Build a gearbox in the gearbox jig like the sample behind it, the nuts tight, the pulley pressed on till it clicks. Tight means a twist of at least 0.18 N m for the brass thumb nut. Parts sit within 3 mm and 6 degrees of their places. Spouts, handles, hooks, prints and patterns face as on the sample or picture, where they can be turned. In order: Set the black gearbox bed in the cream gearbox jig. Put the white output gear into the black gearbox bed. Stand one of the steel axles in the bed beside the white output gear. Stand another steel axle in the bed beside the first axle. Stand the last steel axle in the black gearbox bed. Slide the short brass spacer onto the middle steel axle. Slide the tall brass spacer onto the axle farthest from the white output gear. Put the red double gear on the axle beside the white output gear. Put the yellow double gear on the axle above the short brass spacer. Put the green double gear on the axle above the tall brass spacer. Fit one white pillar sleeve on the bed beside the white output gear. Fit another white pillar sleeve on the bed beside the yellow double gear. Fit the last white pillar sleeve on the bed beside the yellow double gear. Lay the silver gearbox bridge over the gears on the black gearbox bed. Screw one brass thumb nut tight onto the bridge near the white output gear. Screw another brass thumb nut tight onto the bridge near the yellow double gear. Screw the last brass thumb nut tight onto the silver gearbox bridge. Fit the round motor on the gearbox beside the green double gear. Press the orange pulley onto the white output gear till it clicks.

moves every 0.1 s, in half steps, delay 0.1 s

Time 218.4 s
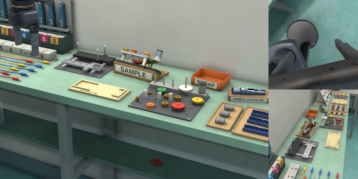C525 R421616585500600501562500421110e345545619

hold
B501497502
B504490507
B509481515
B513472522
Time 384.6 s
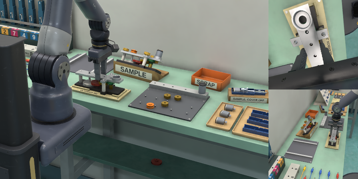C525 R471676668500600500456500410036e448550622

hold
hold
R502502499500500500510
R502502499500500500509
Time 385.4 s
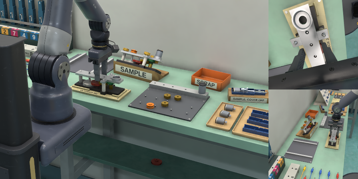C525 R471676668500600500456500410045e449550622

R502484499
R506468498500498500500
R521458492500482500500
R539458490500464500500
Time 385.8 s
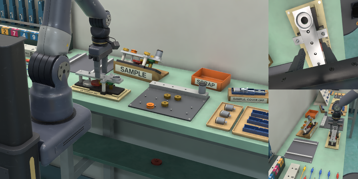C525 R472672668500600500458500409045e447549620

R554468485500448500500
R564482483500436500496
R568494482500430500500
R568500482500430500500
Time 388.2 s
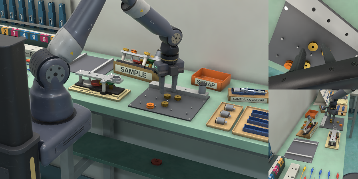C525 R538683652500600501592500540041e486565622

hold
hold
R498500499
hold
R498498499
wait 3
R499506498
R499514498
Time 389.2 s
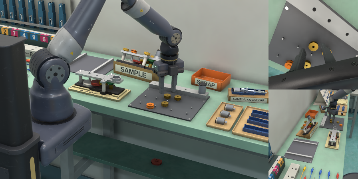C525 R538683652500600501592500540041e485565622

R500522500
R498526501
R498518501
R499506498
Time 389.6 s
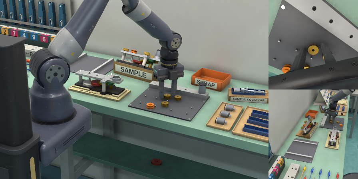C525 R538688652499600501592500540041e488567623

R499502498
R499500498500500500460
hold
hold
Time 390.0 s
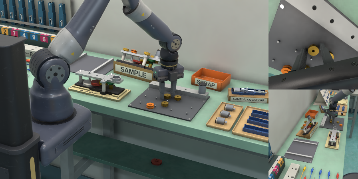C525 R538688652499600501592500540031e488568624

hold
hold
hold
R488482503500484500500
R473462507500468500500
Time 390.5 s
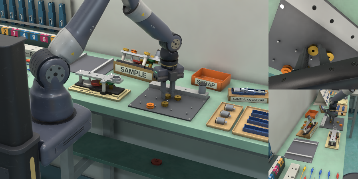C525 R538688652499600501592500540025e488568623

R447452512500454500500
R426450518500444500500
R413454524500438500500
R409460525500438500500
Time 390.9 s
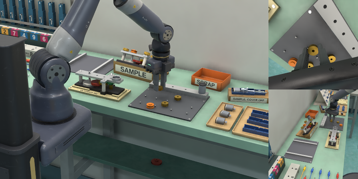C525 R528679654500600500574500567025e478560622

R405464526500438500500
R407468525501440502500
R408472527501440502500
R408474527500440500500
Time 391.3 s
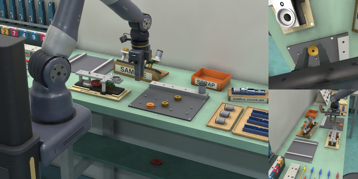C525 R508671660500600500535500594025e463553620

R405476526500440500500
R404478526499438502500
R405482526499440502500
R405484526501440502500
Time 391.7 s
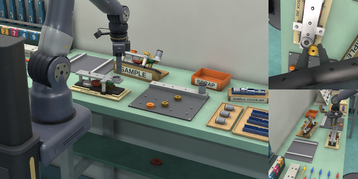C525 R487666665500600500490500599025e451549617

R404486526501438502500
R404488528501440502500
R402496529501440502500
R408502527501442502500
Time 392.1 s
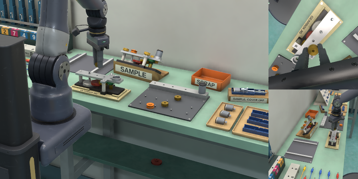C525 R466663671500600500446500584025e443547614

R425512522501450502500
R445520517501462502500
R469520508501480502500
R488514503
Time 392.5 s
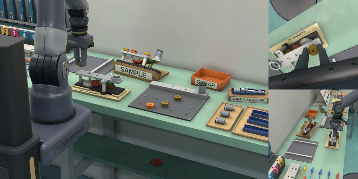C525 R449666676500600500419500559025e439547617

R498508501
R500502500500500500500
hold
hold
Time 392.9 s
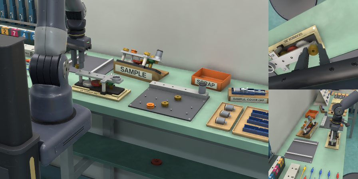C525 R447668676500600500417500556025e439548619

hold
hold
R504500499
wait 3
R502500501
R505500505
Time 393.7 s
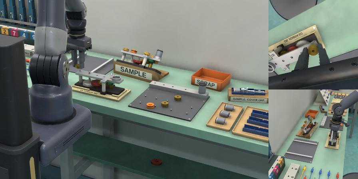C525 R448668676500600500417500556025e439548619

R508500506502500499500
R506504507
R505506505
R504508505
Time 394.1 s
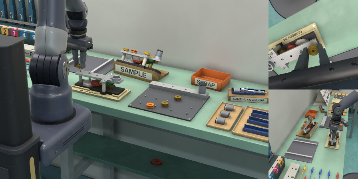C525 R449668678500600500417500557025e439548620

R503506503
R502506499
R501506498
R499508498
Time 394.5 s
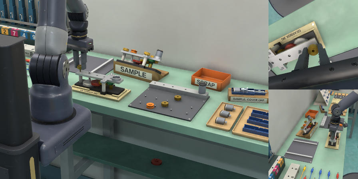C525 R449670679500600500417500556025e440549622

R499508498
R501508498
R502504499
hold
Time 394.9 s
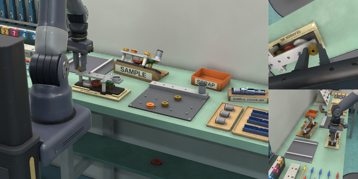C525 R449672678500600500417500556025e440549624

hold
R500502500500544500500
R500502500500588500500
R500502500502604499500
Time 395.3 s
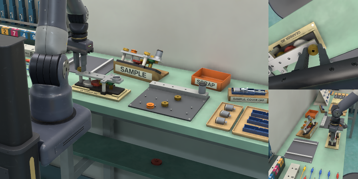C525 R449672679500600500425500567025e440550624

R502502499502608499500
R502502499502608499500
R501500498502610499500
R501500498500606500500
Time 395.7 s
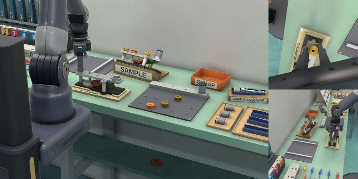C525 R449672679499600500495500600025e440550624

R499500498500608500500
R500500500502608499500
R500500500502608499500
R502500499500608500500
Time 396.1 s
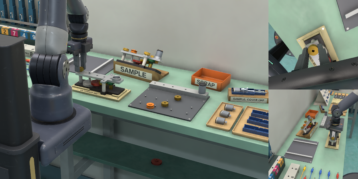C525 R449672678499600500568500574025e440550624

R502500499500606500500
R500500500500604500500
R499500498500606500500
R499500498500608500500
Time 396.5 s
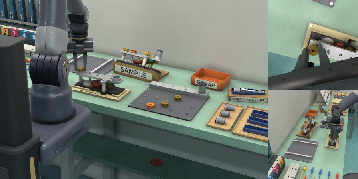C525 R449672679499600500600501503025e440550624

R499500498500608500500
R502500499500608500500
R502500499500606500500
R500500500500606500500
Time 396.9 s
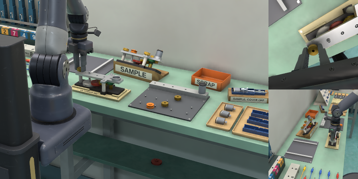C525 R449672679499600501571501430025e440550624

R499500498500606500500
R499500498500608500500
R501500498500606500500
R502500499500606500500
